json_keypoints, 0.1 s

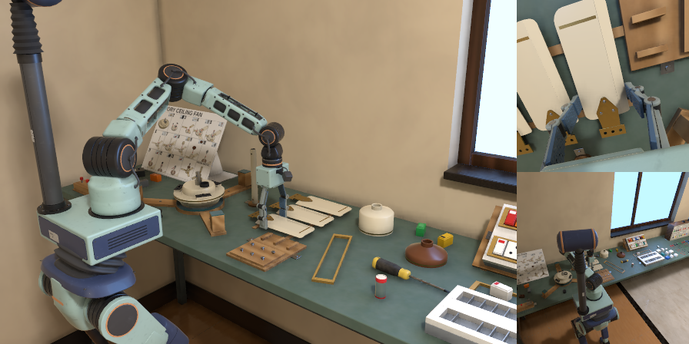R 491 -163 25, 0 0 -100, -100 -1 0, 84. Base. Camera -651 -1167 689, 69 65 -31, 67 -74 -3
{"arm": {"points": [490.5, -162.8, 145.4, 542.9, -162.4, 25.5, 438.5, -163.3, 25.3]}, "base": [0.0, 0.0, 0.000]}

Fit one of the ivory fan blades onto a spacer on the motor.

{"arm": {"points": [490.4, -162.7, 161.4, 540.5, -162.4, 41.5, 440.9, -163.2, 41.3]}}
